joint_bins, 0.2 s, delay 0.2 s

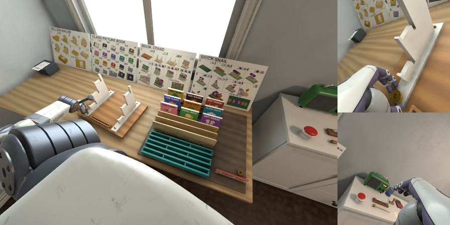R joints -28 64 31 130 37 -43 37, 501 -405 378, 53 0 -85, 85 0 53, 96, tips 15 -12 123, 21 106 124, 4 106 125, -13 107 122, -28 104 102. L joints -39 55 27 66 41 -34 49, 224 796 47, 0 0 -100, -38 -93 0, 33, tips 14 -24 124, 24 -75 125, 6 -69 124, -10 -42 57, -22 -41 52. Torso joints 805. Base. Head 37 52. Camera 110 45 749, 49 36 -79, 60 -80 0

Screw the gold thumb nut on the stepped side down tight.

128 128 128 129 127 127 128 255 128 128 128 128 128 128 128 128 128 128 128 128 128 128 128 161 124 120 116 102 81 182 82 127 136 130 128 128 128 128 126 129 128 130 134 129 130 133 129 128 128 128 128 128
